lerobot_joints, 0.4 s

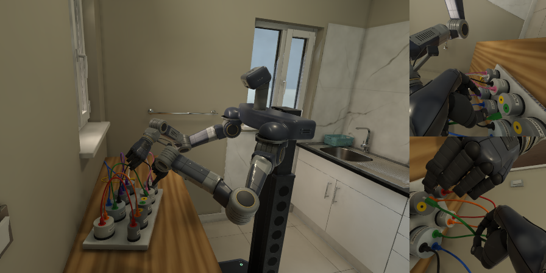R joints 14 70 -52 78 55 -67 -52, 637 13 1091, 64 -5 -76, 8 100 0, 0, tips 18 39 106, 19 52 107, 6 45 63, -10 43 56, -22 42 51. L joints 41 71 -70 86 106 -68 -86, 525 50 1047, 43 -33 -84, 40 90 -15, 19, tips 15 -23 124, 15 -70 125, 6 -43 74, -10 -40 66, -22 -40 59. Torso joints 601. Base. Camera 589 989 1504, -27 -93 -26, -96 26 6
{"right_j1.pos": 14.2, "right_j2.pos": 69.5, "right_j3.pos": -52.1, "right_j4.pos": 78.0, "right_j5.pos": 55.4, "right_j6.pos": -66.8, "right_j7.pos": -51.7, "right_grip.pos": 0, "right_thumb_x.pos": 17.7, "right_thumb_y.pos": 38.6, "right_thumb_z.pos": 106.5, "right_index_x.pos": 19.1, "right_index_y.pos": 52.0, "right_index_z.pos": 107.5, "right_middle_x.pos": 6.5, "right_middle_y.pos": 45.1, "right_middle_z.pos": 62.7, "right_ring_x.pos": -10.2, "right_ring_y.pos": 43.3, "right_ring_z.pos": 55.9, "right_little_x.pos": -21.9, "right_little_y.pos": 41.7, "right_little_z.pos": 51.0, "left_j1.pos": 40.7, "left_j2.pos": 70.5, "left_j3.pos": -69.7, "left_j4.pos": 86.4, "left_j5.pos": 105.8, "left_j6.pos": -67.8, "left_j7.pos": -85.6, "left_grip.pos": 19, "left_thumb_x.pos": 15.1, "left_thumb_y.pos": -23.2, "left_thumb_z.pos": 124.1, "left_index_x.pos": 15.2, "left_index_y.pos": -70.2, "left_index_z.pos": 125.0, "left_middle_x.pos": 6.3, "left_middle_y.pos": -43.4, "left_middle_z.pos": 74.5, "left_ring_x.pos": -9.7, "left_ring_y.pos": -40.0, "left_ring_z.pos": 65.8, "left_little_x.pos": -21.7, "left_little_y.pos": -39.6, "left_little_z.pos": 59.2, "t1.pos": 601.1, "forward.pos": 0.0, "left.pos": 0.0, "turn_left.pos": 0.0}

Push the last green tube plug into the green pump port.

{"right_j1.pos": 14.2, "right_j2.pos": 69.6, "right_j3.pos": -52.1, "right_j4.pos": 77.9, "right_j5.pos": 55.4, "right_j6.pos": -66.9, "right_j7.pos": -51.7, "right_grip.pos": 0, "right_thumb_x.pos": 21.8, "right_thumb_y.pos": 64.0, "right_thumb_z.pos": 86.3, "right_index_x.pos": 25.2, "right_index_y.pos": 29.0, "right_index_z.pos": 87.3, "right_middle_x.pos": 6.5, "right_middle_y.pos": 44.3, "right_middle_z.pos": 63.4, "right_ring_x.pos": -10.2, "right_ring_y.pos": 43.0, "right_ring_z.pos": 55.7, "right_little_x.pos": -21.5, "right_little_y.pos": 41.6, "right_little_z.pos": 51.0, "left_j1.pos": 36.6, "left_j2.pos": 76.9, "left_j3.pos": -76.7, "left_j4.pos": 87.5, "left_j5.pos": 91.6, "left_j6.pos": -59.5, "left_j7.pos": -71.3, "left_grip.pos": 26, "left_thumb_x.pos": 15.1, "left_thumb_y.pos": -19.2, "left_thumb_z.pos": 124.1, "left_index_x.pos": 15.2, "left_index_y.pos": -74.2, "left_index_z.pos": 125.0, "left_middle_x.pos": 6.2, "left_middle_y.pos": -43.2, "left_middle_z.pos": 73.7, "left_ring_x.pos": -9.7, "left_ring_y.pos": -39.9, "left_ring_z.pos": 65.7, "left_little_x.pos": -21.4, "left_little_y.pos": -39.6, "left_little_z.pos": 59.0, "t1.pos": 600.6, "forward.pos": 0.0, "left.pos": 0.0, "turn_left.pos": 0.0}
